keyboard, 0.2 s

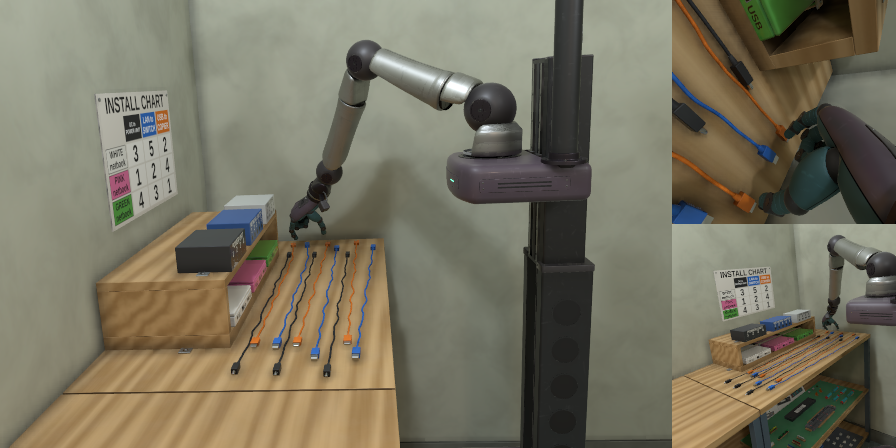R -103 450 1855, 19 85 49, -98 17 8, 49, tips 15 3 125, 15 90 125, 6 43 74, -10 40 66, -21 39 60. Base. Camera 496, -1 22 97, 100 5 0

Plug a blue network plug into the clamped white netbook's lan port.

> a1 f1 w3 i1 q1 j1 x10 thumb 1 8 -8 index 1 -10 -14
